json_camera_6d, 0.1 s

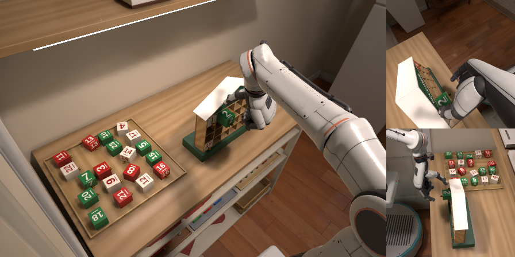R 166 -61 903, -43 15 89, 80 52 29, 61, tips 21 10 176, 21 122 178, 9 62 105, -14 57 90, -30 54 82. Base. Camera 852, 6 -71 -71
{"arm": {"position": [0.166, -0.061, 0.903], "rotation": [0.420, -0.839, 0.346, 0.801, 0.522, 0.293], "gripper": 0.061, "thumb": [0.021, 0.010, 0.176], "index": [0.021, 0.122, 0.178], "middle": [0.009, 0.062, 0.105], "ring": [-0.014, 0.057, 0.090], "little": [-0.030, 0.054, 0.082]}, "base": [0.000, 0.000, 0.000]}

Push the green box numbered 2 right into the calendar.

{"arm": {"position": [0.169, -0.075, 0.897], "rotation": [0.680, -0.625, 0.383, 0.611, 0.772, 0.175], "gripper": 0.061, "thumb": [0.021, 0.009, 0.176], "index": [0.021, 0.123, 0.178], "middle": [0.009, 0.062, 0.104], "ring": [-0.015, 0.057, 0.092], "little": [-0.030, 0.055, 0.084]}, "base": [0.000, 0.000, 0.000]}
